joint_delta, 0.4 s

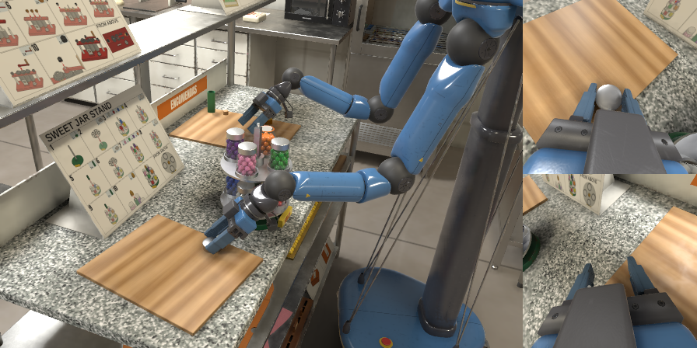R joints 0 12 101 28 -70 -34, 639 -118 954, 63 44 -64, 57 -82 0, 62. L joints 23 15 84 7 -53 -10, 651 439 881, 71 19 -68, 26 -97 0, 47. Torso joints 695. Base. Camera 459 1378 1623, 7 -87 -50, -99 -11 4

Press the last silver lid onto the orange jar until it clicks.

L500502524497475505490 B500500500
